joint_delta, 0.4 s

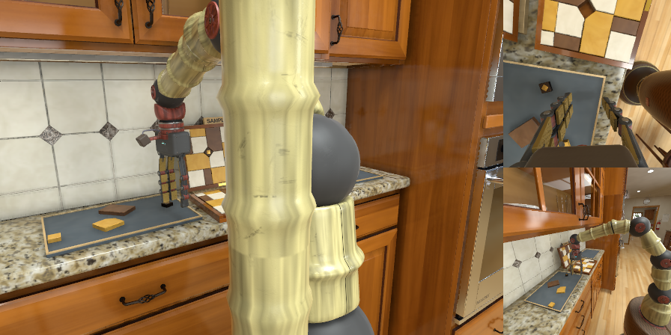R joints 21 8 21 80 0 71 74, 577 -214 68, 0 -1 -100, -99 10 -1, 61. Torso joints 28. Base. Camera -121 322 351, 61 -76 -23, -78 -63 -2

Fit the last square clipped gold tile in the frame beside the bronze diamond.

R413538490461505511526503 B500500500
